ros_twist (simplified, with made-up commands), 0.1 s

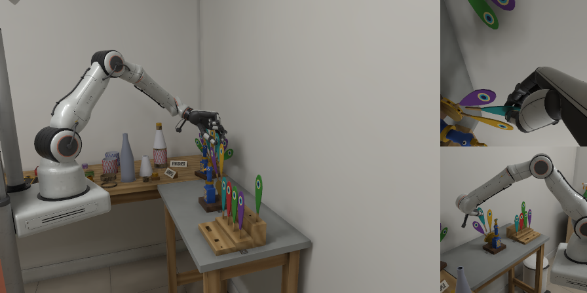R 704 -104 280, -25 -81 -53, 95 -32 4, 0, tips 22 56 176, 34 76 178, 10 76 177, -14 60 79, -31 60 72. Base. Camera -216 -1137 578, 66 72 -23, 74 -67 0

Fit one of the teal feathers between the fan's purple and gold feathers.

twist: {linear: {x: -0.025, y: 0.003, z: -0.040}, angular: {x: -0.03, y: -0.01, z: 0.01}}
gripper: {position: 0.000}
thumb: {thumb_x: 0.000, thumb_y: 0.000, thumb_z: 0.000}
index: {index_x: 0.000, index_y: 0.000, index_z: 0.000}
middle: {middle_x: 0.000, middle_y: 0.000, middle_z: 0.000}
ring: {ring_x: 0.000, ring_y: 0.000, ring_z: 0.000}
little: {little_x: 0.000, little_y: 0.000, little_z: 0.000}
cmd_vel: {linear: {x: 0.000, y: 0.000}, angular: {z: 0.00}}
